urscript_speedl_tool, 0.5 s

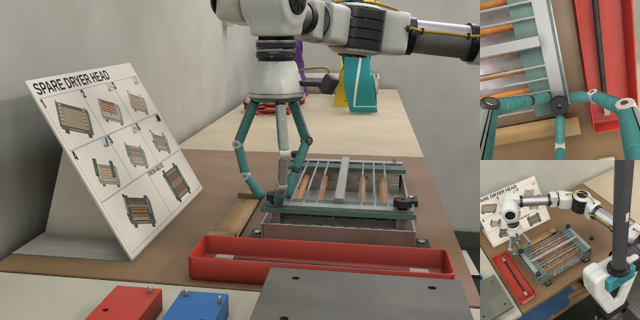R 53 258 949, 0 100 0, -79 0 -62, 34, tips 0 -23 200, 20 11 200, -20 12 199. Camera 325, 0 21 98, 100 0 0

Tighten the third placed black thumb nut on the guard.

speedl(in_tool([0.000, 0.001, 0.000, 0.00, 0.00, 0.62]), a=5)
rq_move(242)
set_thumb([0.000, 0.010, 0.000])
set_index([-0.006, -0.005, 0.000])
set_middle([0.011, -0.005, 0.000])
